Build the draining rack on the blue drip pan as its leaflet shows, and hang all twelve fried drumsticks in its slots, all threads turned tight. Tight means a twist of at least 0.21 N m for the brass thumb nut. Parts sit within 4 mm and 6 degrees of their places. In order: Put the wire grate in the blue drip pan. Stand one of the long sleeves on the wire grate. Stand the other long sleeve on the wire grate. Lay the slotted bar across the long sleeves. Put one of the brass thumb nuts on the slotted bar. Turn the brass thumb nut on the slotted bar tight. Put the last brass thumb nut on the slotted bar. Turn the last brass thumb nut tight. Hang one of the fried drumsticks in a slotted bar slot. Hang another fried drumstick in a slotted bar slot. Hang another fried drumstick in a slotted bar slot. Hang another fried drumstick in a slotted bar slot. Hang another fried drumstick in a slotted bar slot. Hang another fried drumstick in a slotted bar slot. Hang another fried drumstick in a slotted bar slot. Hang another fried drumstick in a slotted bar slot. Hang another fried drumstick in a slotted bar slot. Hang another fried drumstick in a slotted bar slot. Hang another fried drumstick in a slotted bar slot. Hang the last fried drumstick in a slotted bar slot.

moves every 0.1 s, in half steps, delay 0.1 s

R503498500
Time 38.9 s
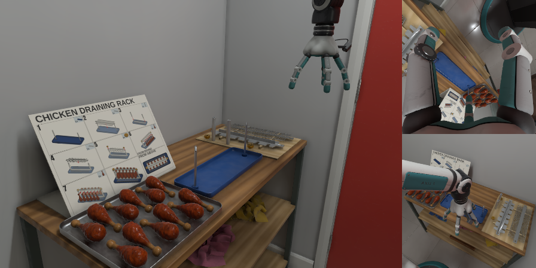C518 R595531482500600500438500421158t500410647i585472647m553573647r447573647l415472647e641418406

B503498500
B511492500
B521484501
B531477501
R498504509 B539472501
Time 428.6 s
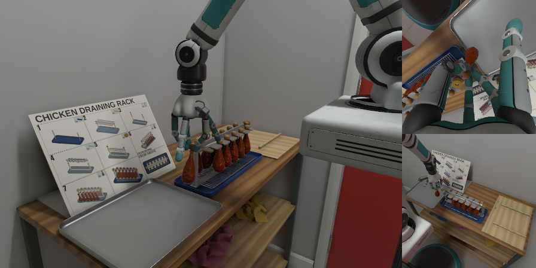C518 R497570440500600500407500537015t500484647i597469642m507511646r489514647l403468642e560429420

R540494497500424500500
R543496502500424500500
R544496511501424498500
R546500519501424498500
R544504528500424500500
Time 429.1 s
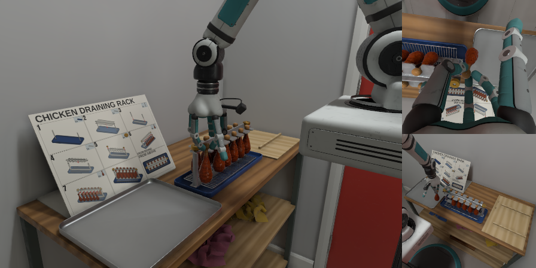C518 R508569442500600500406500466015t500484647i597469642m507511646r489514647l403468642e566426419

R542508541500426500500m500501500
R539512554500430500500
R531516555500442500500
R515520544500460500500
R502516527501478498500m498496498r505494496
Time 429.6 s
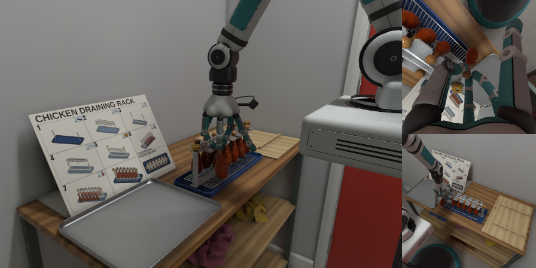C518 R516573453500600499437499422015t500484647i597469642m508511646r489514647l403468642e566427426

R500506513
Rt499506497m500497499r505493496
hold
Rt499506497m499499499r504492495
R498498503t499505498i505498496m499500500r503493497l500500499
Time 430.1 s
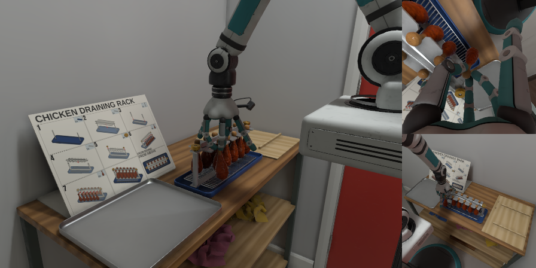C518 R516575456501600500442500418015t500484647i597469642m508510646r491514647l403468642e565428427

R490496507t500504498i506497495r503494497l499500499
R483496512i507497495r502495498
R482498514t500503498i508497494m499500500l497499498
R485500514l496499497
R489504512500500503500i505498496r502495498l495499497
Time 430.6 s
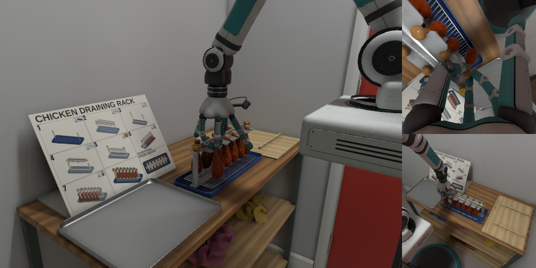C518 R512575459501600500442500418015t500484647i602467638m508511646r490514647l402468641e563429429

R492506507t500503499i505499496l496499497
R498502503m500499499r503496498l496499498
Ri504499497
Rl498499499
Rr502496498
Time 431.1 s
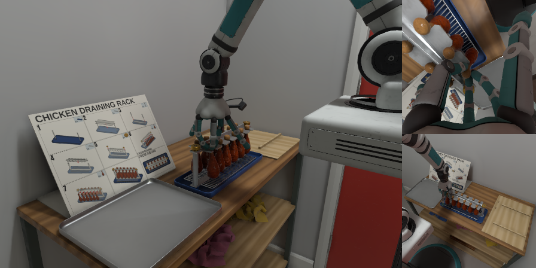C518 R510576460500600500442500418015t500483647i605466636m508511646r490514647l396466637e562430429

Rt500502499i501500500r501498499
Rt500499500i498501502r500499500
Rm500501500r499500500
Rt500499500m501501500r499501500
Rm501502501
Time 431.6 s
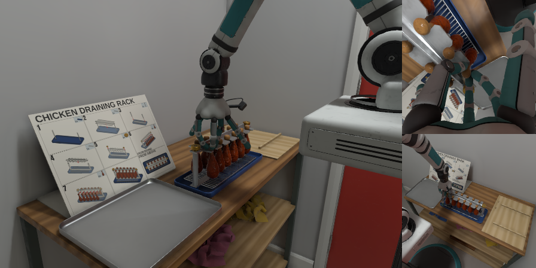C518 R510576460500600500442500418017t500481648i605466636m508511646r490514648l396466637e562430429

Rt500499500r499502500
Rt500495499m503505500r497504499
Rt500493499i504498497m506508500r496506499l496499496
Rt500491499i506498495m508510500r494508499l494498495
Rt500490500m508511501r493510500l493498494
